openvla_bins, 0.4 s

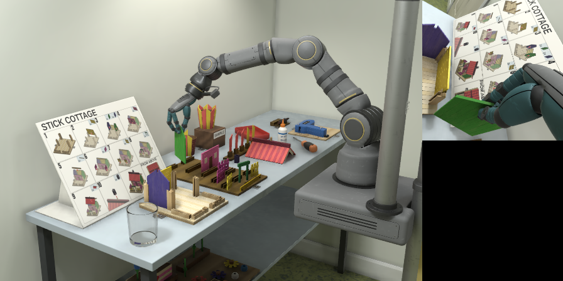R -99 -34 1667, 0 95 31, -95 9 -30, 1, tips 13 32 105, 18 43 106, 3 47 105. Base. Camera 653, 0 -95 -30

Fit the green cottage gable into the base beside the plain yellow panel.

135 130 98 128 75 110 0 128 128 128 128 128 128 128 128 128 128 128 128
